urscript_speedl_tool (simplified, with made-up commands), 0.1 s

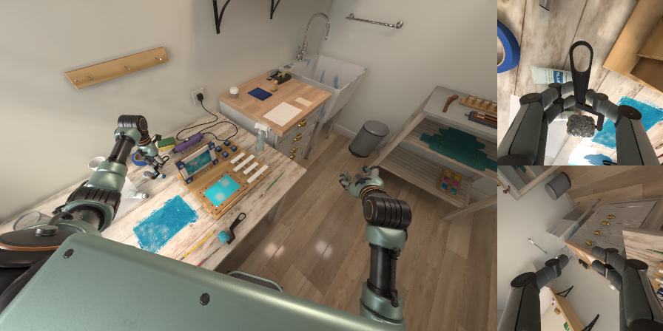R 387 492 350, 27 49 83, -74 66 -15, 34, tips 0 -26 146, 12 25 147, -12 25 147. L -435 623 487, -4 100 -3, 92 3 -40, 12, tips 0 15 145, 12 -15 146, -12 -12 146. Base. Head 14 52. Camera 726, 0 79 61, 100 0 0

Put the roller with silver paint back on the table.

right: speedl(in_tool([0.000, 0.000, 0.000, 0.00, 0.00, 0.00]), a=5)
right: rq_move(185)
right: set_thumb([0.000, 0.000, 0.000])
right: set_index([0.000, 0.000, 0.000])
right: set_middle([0.000, 0.000, 0.000])
left: speedl(in_tool([-0.013, -0.003, 0.007, 0.00, 0.00, 0.00]), a=5)
left: rq_move(255)
left: set_thumb([0.000, 0.000, 0.000])
left: set_index([0.000, 0.000, 0.000])
left: set_middle([0.000, 0.000, 0.000])
set_base([0.000, 0.000, 0.00])
set_head([0.00, 0.00])
